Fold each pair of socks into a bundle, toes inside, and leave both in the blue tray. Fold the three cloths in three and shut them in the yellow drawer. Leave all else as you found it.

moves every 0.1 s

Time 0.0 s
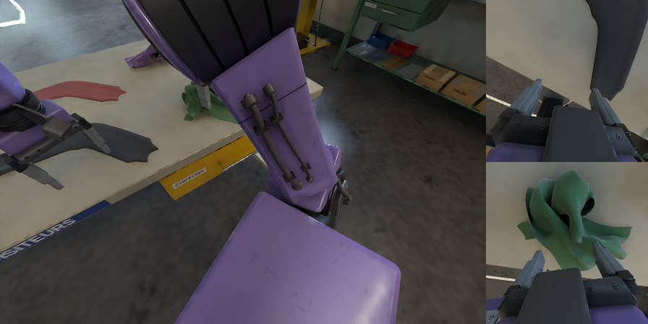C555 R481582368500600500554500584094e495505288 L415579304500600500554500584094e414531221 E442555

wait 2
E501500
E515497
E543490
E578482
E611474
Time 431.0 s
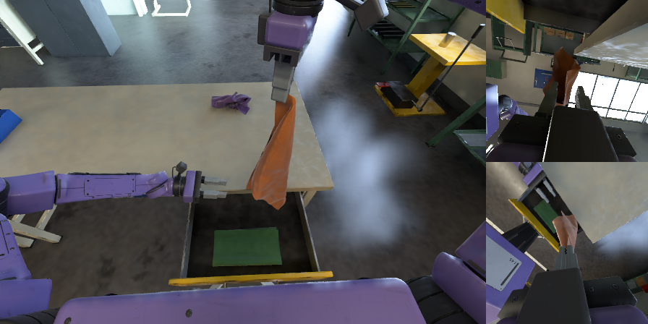C554 R517550324500600500541500591002e586515281 L486637322598521504496500600036e383571281 E497554

L513500503500500499500
L523501504500500497500
L531502505500500496500
L536503505500500496500
L538503505500500497500
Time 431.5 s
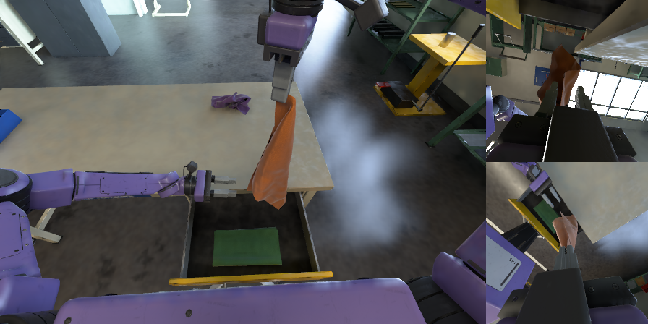C554 R517550324500600500541500591002e586515280 L494638324598517504496500600036e387574285 E497554

L536504504
L533503502
L528503501
L522503500
L514502500
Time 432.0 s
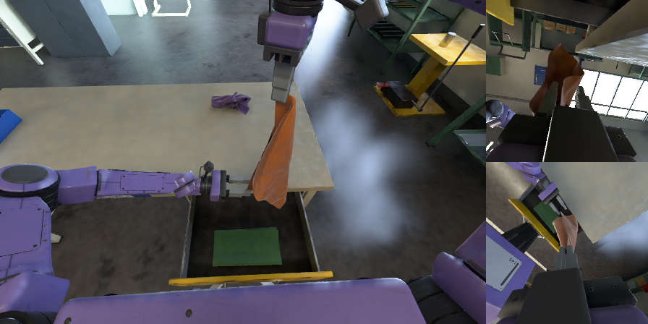C554 R517550324500600500541500591002e586515281 L506639325599516503496500600036e394579290 E497554

hold
hold
hold
hold
L500500500500500500464
hold
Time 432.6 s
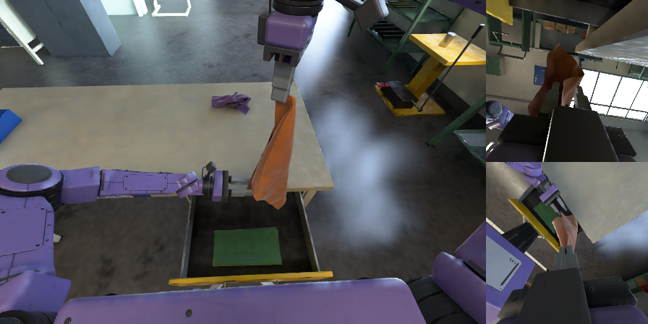C554 R517550324500600500541500591002e586515281 L508640325599516504496500600031e395580291 E497554

hold
hold
hold
hold
hold
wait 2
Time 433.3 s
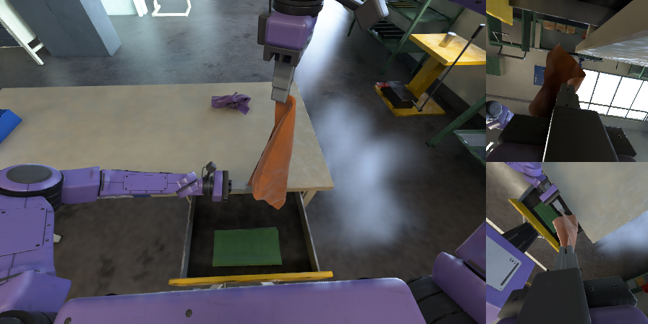C554 R517550324500600500541500591002e586515281 L508640325599516504496500600002e395580291 E497554

hold
hold
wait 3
R505501500500499502500 L494497499501500502500
R512501500501497505500 L487494498501500506500
R521502501501495510500 L476489498502501510500
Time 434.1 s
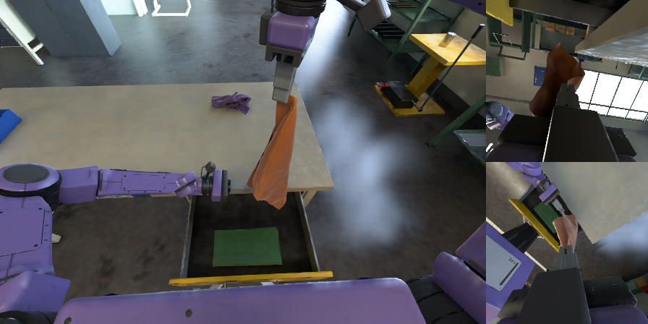C554 R518550324499600500540500592002e588516280 L507639325598518504496499600002e394578290 E497554

R528503501501493514500e544526498 L469485497502501514500
R531505501501491516500 L465482497502502517500
R533506501501491517500 L464481496502502518500
R531507501501490517500 L465480497502502519500
R529508501501491518500 L466479497502502519500
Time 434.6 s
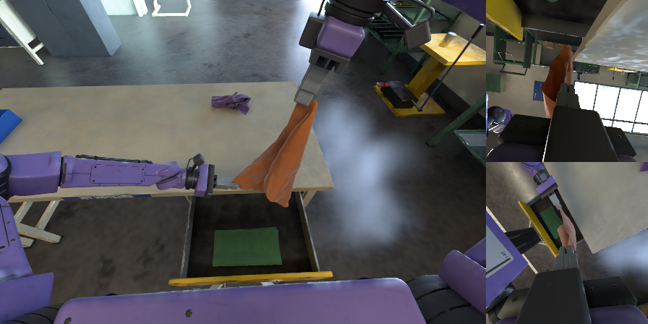C554 R529552325478598501529506596002e605527278 L494633324593537503498496600002e389559286 E497554

R527509500501491518500 L468478497502502519500
R526510500501492518500 L470478497502502519500
R524511500502492518500 L472477498502502519500
R523512500503493519500 L473476498502503519500
R522513500503494519500 L474475498502503519500
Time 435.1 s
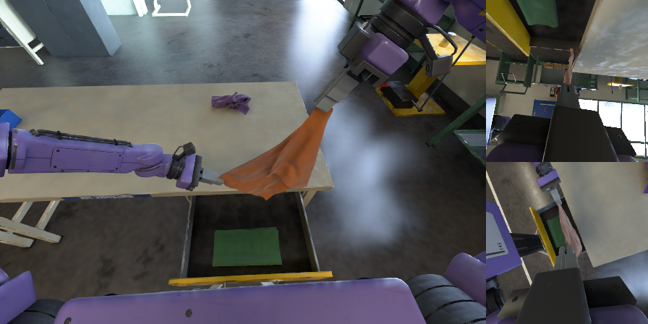C554 R538556325456590499516509598002e619541273 L483624323581558503501493600002e392536279 E497554

R521515500503495520500 L475475498502503519500
R520516500503495520500 L477474498502503519500
R519518500503495520500 L478473499502503519500
R517519500503495519500 L479471499502503520500
R516520500503495519500 L481470499502503520500
